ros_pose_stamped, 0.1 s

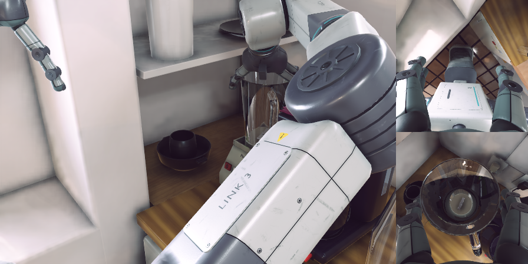R 746 -403 290, 62 -9 -78, -11 -99 3, 126, tips 0 -80 142, 12 79 144, -12 78 144. L 415 3 411, 0 0 -100, 0 -100 0, 126, tips 0 75 145, 12 -74 147, -12 -74 147. Camera -118 -376 611, 88 14 -46, 14 -99 -3
right_pose: {position: {x: 0.7462, y: -0.4025, z: 0.2897}, orientation: {x: 0.942, y: -0.045, z: 0.330, w: 0.034}}
right_gripper: {position: 0.1261}
right_thumb: {thumb_x: 0.0000, thumb_y: -0.0802, thumb_z: 0.1423}
right_index: {index_x: 0.0115, index_y: 0.0787, index_z: 0.1441}
right_middle: {middle_x: -0.0115, middle_y: 0.0777, middle_z: 0.1445}
left_pose: {position: {x: 0.4155, y: 0.0028, z: 0.4112}, orientation: {x: -1.000, y: 0.000, z: 0.001, w: 0.001}}
left_gripper: {position: 0.1261}
left_thumb: {thumb_x: 0.0000, thumb_y: 0.0751, thumb_z: 0.1454}
left_index: {index_x: 0.0115, index_y: -0.0740, index_z: 0.1466}
left_middle: {middle_x: -0.0115, middle_y: -0.0741, middle_z: 0.1465}

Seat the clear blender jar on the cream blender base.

right_pose: {position: {x: 0.7304, y: -0.4009, z: 0.3127}, orientation: {x: 0.942, y: -0.045, z: 0.331, w: 0.034}}
right_thumb: {thumb_x: 0.0000, thumb_y: -0.0830, thumb_z: 0.1411}
right_index: {index_x: 0.0115, index_y: 0.0813, index_z: 0.1421}
right_middle: {middle_x: -0.0115, middle_y: 0.0811, middle_z: 0.1419}
left_pose: {position: {x: 0.4155, y: 0.0028, z: 0.4113}, orientation: {x: -1.000, y: 0.000, z: 0.001, w: 0.001}}
